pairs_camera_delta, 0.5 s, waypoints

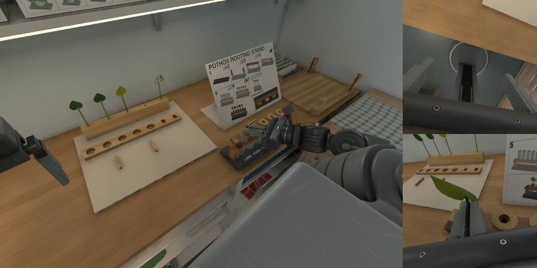R 164 -16 679, -81 -14 57, 53 -62 59, 4. L -270 96 278, 0 69 72, 77 -46 45, 110. Base. Head -40 46. Camera 1510, 0 -69 -72

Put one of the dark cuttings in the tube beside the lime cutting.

R: position x=+11 y=+3 z=-6 rotation rx=-0.2 ry=+0.1 rz=+0.7 grip=+18 | L: position x=+0 y=-1 z=+0 | base forward=+0 left=+0 turn_left=+0.0
